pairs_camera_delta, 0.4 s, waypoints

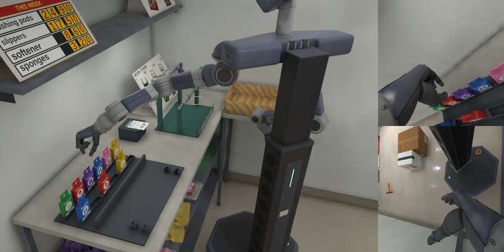R 526 108 1723, 86 25 44, -21 97 -15, 96, tips 15 -12 123, 21 106 124, 4 106 125, -13 107 122, -28 104 102. L -412 106 1270, -17 92 35, 97 23 -12, 7, tips 15 -31 124, 16 -63 126, 6 -43 74, -10 -40 66, -21 -39 59. Base. Camera 944, 1 -86 -51

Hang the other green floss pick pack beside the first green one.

R: position x=+0 y=+0 z=+0 | L: position x=-58 y=+112 z=-102 rotation rx=-15.1 ry=-3.2 rz=+4.3 thumb thumb_x=+1 thumb_y=+0 thumb_z=+0 index index_x=+0 index_y=+0 index_z=+0 middle middle_x=+0 middle_y=+0 middle_z=+0 ring ring_x=+0 ring_y=+0 ring_z=+0 little little_x=+0 little_y=+0 little_z=+0 | base forward=+0 left=+0 turn_left=+0.0
